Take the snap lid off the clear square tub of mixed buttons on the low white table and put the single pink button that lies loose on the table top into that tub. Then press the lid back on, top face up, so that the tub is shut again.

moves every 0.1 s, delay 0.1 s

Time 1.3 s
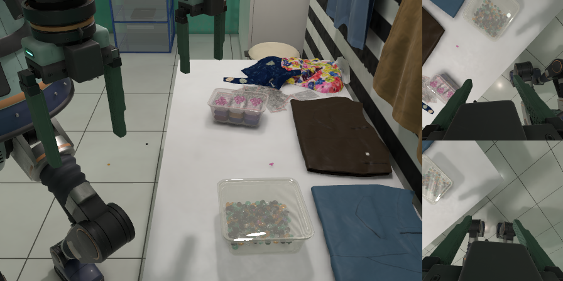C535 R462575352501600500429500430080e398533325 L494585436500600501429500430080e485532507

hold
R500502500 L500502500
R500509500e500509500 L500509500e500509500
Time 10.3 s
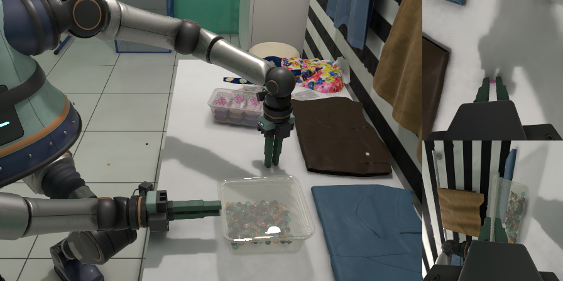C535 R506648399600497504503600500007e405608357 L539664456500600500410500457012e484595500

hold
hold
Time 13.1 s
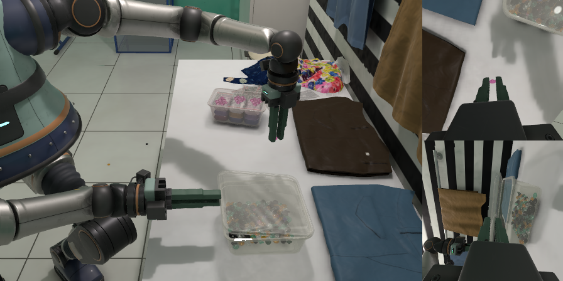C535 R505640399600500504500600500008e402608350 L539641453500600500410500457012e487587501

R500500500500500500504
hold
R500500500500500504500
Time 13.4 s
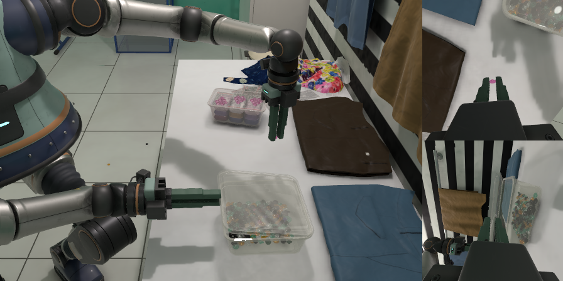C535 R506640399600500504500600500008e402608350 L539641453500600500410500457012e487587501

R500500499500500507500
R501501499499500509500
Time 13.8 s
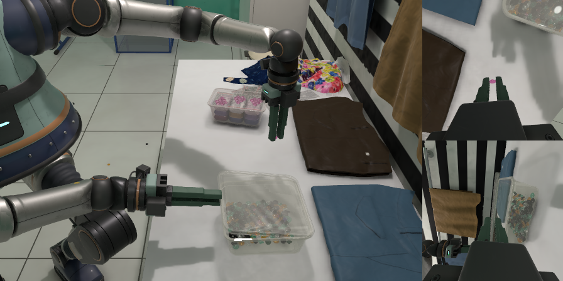C535 R506640399599512504488599499007e403604348 L539641453500600500410500457012e487587501

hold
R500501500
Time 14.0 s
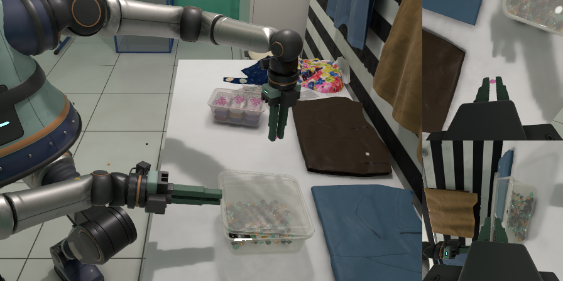C535 R506640399599514504486599499007e404604347 L539641453500600500410500457012e487587501

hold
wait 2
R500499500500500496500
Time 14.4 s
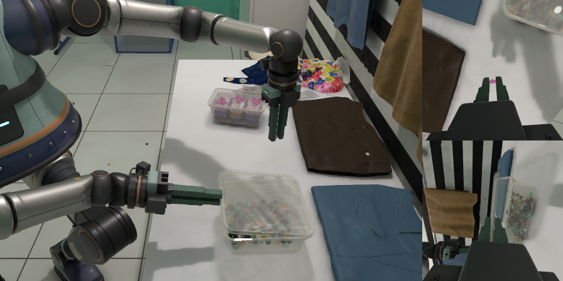C535 R506640399599514504486599499007e404604347 L539641453500600500410500457012e487587501

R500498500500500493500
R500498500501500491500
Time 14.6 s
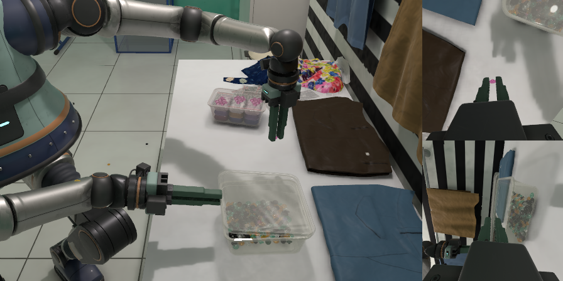C535 R506640399600509504491600499007e403605348 L539641453500600500410500457012e487587501

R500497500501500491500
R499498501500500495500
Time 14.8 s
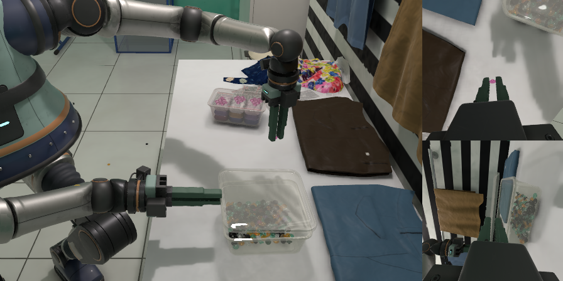C535 R506639399600502504498600500007e402607350 L539641453500600500410500457012e487587501

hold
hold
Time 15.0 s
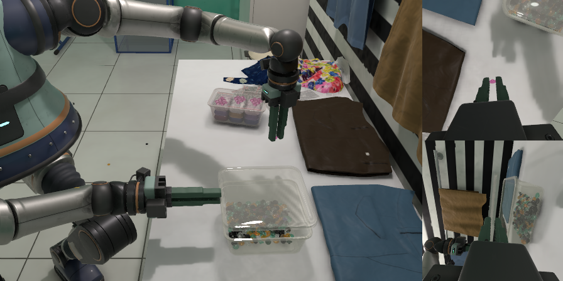C535 R506639399600500504500600500007e402608350 L539641453500600500410500457012e487587501

R500500487 L496499480
R501500473 L493498460
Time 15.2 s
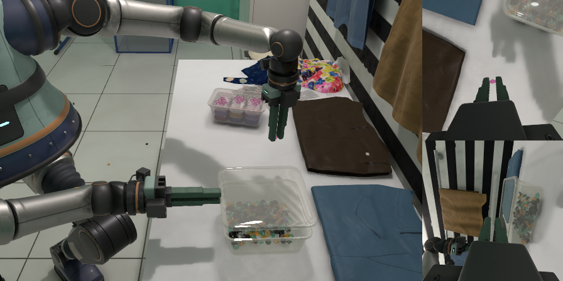C535 R505639397600501504499600500007e402607349 L538641450500600500410500457012e488589499

R502500460 L491498452
R502499455 L491498454
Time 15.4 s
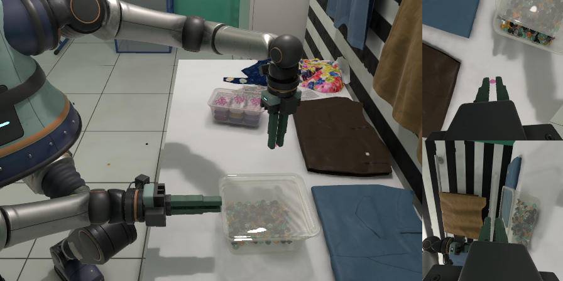C535 R506639389600501504499600500007e400606344 L537640440500600500410500457012e490594492

R502499450 L491497454e510510466
R502500449 L491497453e510505466
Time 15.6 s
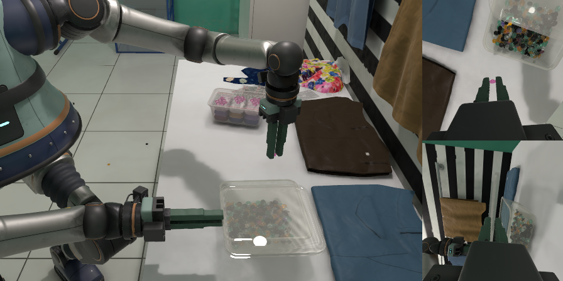C535 R506639378600501504499600500007e398603338 L535640430500600501410500457012e492596484

R502500450 L491497454499500500500e510501467
R501500452 L491498455e509499467
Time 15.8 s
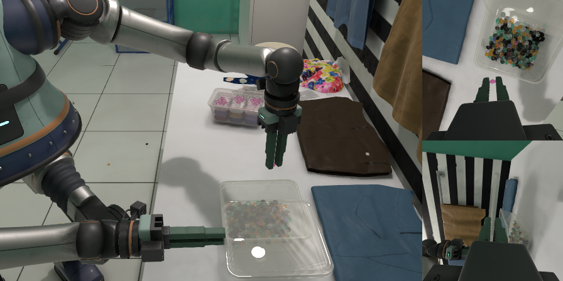C535 R507639367600501504499600500007e395601334 L533639419500600500410500457012e495597477

R501500460 L492500457e506501466
R501500472 L493505462
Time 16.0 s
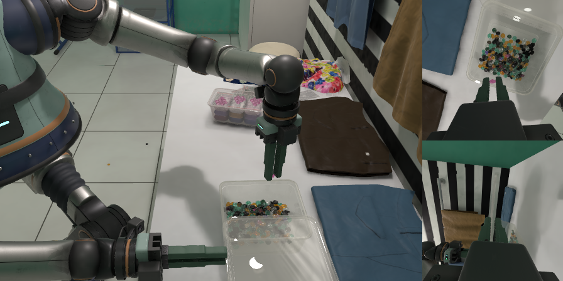C535 R507639358600500504500600500007e393599330 L531639410500600500410500457012e496597469

R501500485 L495516472
R500500495 L497526484
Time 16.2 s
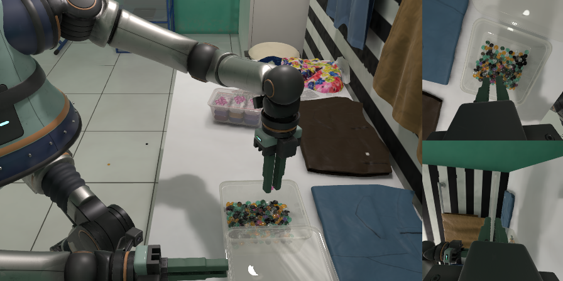C535 R507639354600500504500600500007e393599329 L530642403500600500410500457012e496598464

L498533493
L499534498
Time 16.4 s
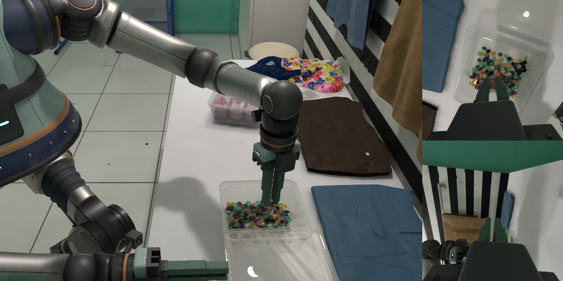C535 R507639354600501504499600500007e393599329 L530649402500600500410500457012e495601462

L500529500
L500520501
